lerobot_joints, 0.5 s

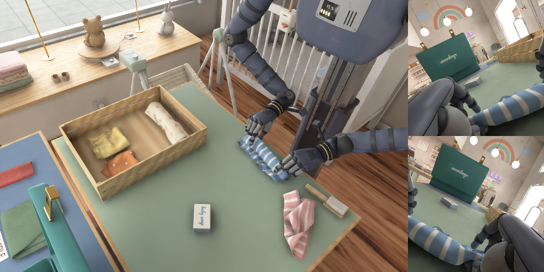R joints 6 30 -102 92 -73 -88 131, 249 -78 828, 60 17 -78, 80 -11 59, 7, tips 14 31 124, 17 63 126, 6 43 70, -10 41 63, -22 40 56. L joints -19 32 -58 94 -104 -42 133, 273 66 828, 52 -34 -78, -80 13 -59, 9, tips 15 -30 125, 16 -64 126, 6 -44 70, -10 -40 62, -22 -40 56. Torso joints 877. Base. Camera 872 328 1604, -46 -51 -72, -76 65 3
{"right_j1.pos": 5.8, "right_j2.pos": 30.1, "right_j3.pos": -101.7, "right_j4.pos": 92.0, "right_j5.pos": -73.4, "right_j6.pos": -87.6, "right_j7.pos": 131.2, "right_grip.pos": 7, "right_thumb_x.pos": 14.5, "right_thumb_y.pos": 31.2, "right_thumb_z.pos": 124.3, "right_index_x.pos": 16.9, "right_index_y.pos": 62.9, "right_index_z.pos": 125.7, "right_middle_x.pos": 6.0, "right_middle_y.pos": 43.5, "right_middle_z.pos": 69.8, "right_ring_x.pos": -9.7, "right_ring_y.pos": 41.0, "right_ring_z.pos": 62.9, "right_little_x.pos": -21.6, "right_little_y.pos": 39.9, "right_little_z.pos": 56.4, "left_j1.pos": -19.3, "left_j2.pos": 31.8, "left_j3.pos": -58.4, "left_j4.pos": 94.0, "left_j5.pos": -104.2, "left_j6.pos": -42.4, "left_j7.pos": 133.3, "left_grip.pos": 9, "left_thumb_x.pos": 14.8, "left_thumb_y.pos": -29.9, "left_thumb_z.pos": 124.6, "left_index_x.pos": 15.5, "left_index_y.pos": -63.7, "left_index_z.pos": 125.7, "left_middle_x.pos": 6.5, "left_middle_y.pos": -43.6, "left_middle_z.pos": 70.3, "left_ring_x.pos": -9.5, "left_ring_y.pos": -40.4, "left_ring_z.pos": 61.7, "left_little_x.pos": -21.8, "left_little_y.pos": -39.7, "left_little_z.pos": 55.7, "t1.pos": 877.1, "forward.pos": 0.0, "left.pos": 0.0, "turn_left.pos": 0.0}

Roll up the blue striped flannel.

{"right_j1.pos": 5.9, "right_j2.pos": 30.3, "right_j3.pos": -101.6, "right_j4.pos": 92.4, "right_j5.pos": -73.4, "right_j6.pos": -87.5, "right_j7.pos": 130.9, "right_grip.pos": 16, "right_thumb_x.pos": 15.1, "right_thumb_y.pos": 25.9, "right_thumb_z.pos": 124.3, "right_index_x.pos": 14.4, "right_index_y.pos": 67.5, "right_index_z.pos": 125.6, "right_middle_x.pos": 6.0, "right_middle_y.pos": 43.2, "right_middle_z.pos": 73.3, "right_ring_x.pos": -9.7, "right_ring_y.pos": 40.0, "right_ring_z.pos": 65.6, "right_little_x.pos": -21.5, "right_little_y.pos": 39.9, "right_little_z.pos": 58.3, "left_j1.pos": -20.0, "left_j2.pos": 31.5, "left_j3.pos": -57.2, "left_j4.pos": 94.5, "left_j5.pos": -104.7, "left_j6.pos": -41.4, "left_j7.pos": 133.2, "left_grip.pos": 16, "left_thumb_x.pos": 15.0, "left_thumb_y.pos": -25.1, "left_thumb_z.pos": 124.6, "left_index_x.pos": 15.2, "left_index_y.pos": -67.7, "left_index_z.pos": 125.3, "left_middle_x.pos": 6.4, "left_middle_y.pos": -43.3, "left_middle_z.pos": 73.7, "left_ring_x.pos": -9.5, "left_ring_y.pos": -40.4, "left_ring_z.pos": 64.6, "left_little_x.pos": -21.5, "left_little_y.pos": -39.5, "left_little_z.pos": 59.5, "t1.pos": 878.1, "forward.pos": -0.1, "left.pos": 0.0, "turn_left.pos": 0.0}
